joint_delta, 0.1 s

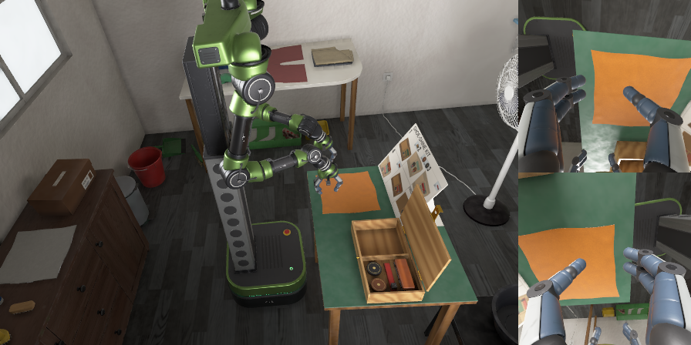R joints -21 -25 113 -20 -51 -148, 353 -153 912, 1 0 -100, -100 6 -1, 53, tips 0 -36 145, 12 34 146, -12 34 146. L joints -39 -17 107 -26 -58 -137, 364 44 914, 1 0 -100, 100 -6 1, 53, tips 0 36 145, 12 -35 146, -12 -35 147. Torso joints 799. Base. Camera 128 -1339 2151, -5 74 -67, 99 -4 -11

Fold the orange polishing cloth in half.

R498500500499499501501t500500500i500500500m500500500 L501499501500501500501t500500500i500500500m500499500
